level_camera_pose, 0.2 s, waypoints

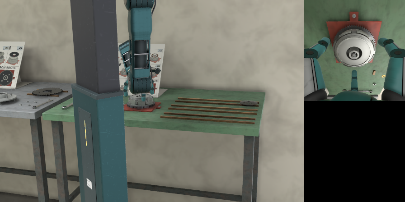R -68 491 1929, 0 100 0, -74 0 -67, 133, tips 0 -76 153, 64 37 153, -64 37 153. Base. Camera 1404, -1 26 96, 100 3 0
R483623732500600500426500433133t500500500i500500500m500500500 B500500500

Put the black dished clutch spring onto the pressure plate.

R483622732500600500426500433148t500492500i506504500m493504500
